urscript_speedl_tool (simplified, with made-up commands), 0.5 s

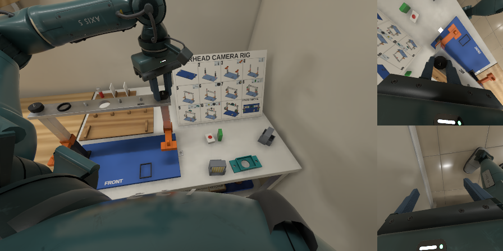R 367 899 -135, 1 100 0, -97 1 -26, 110. L -75 274 365, 0 100 0, -76 0 -65, 29. Base. Head 26 49. Camera 1328, 0 75 66, 100 0 0

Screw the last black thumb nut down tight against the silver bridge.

right: speedl(in_tool([0.000, 0.000, 0.000, 0.00, 0.00, 0.00]), a=5)
right: rq_move(0)
left: speedl(in_tool([0.000, 0.002, 0.000, -0.01, 0.00, 1.18]), a=5)
left: rq_move(255)
set_base([0.000, 0.000, 0.000])
set_head([0.00, 0.00])
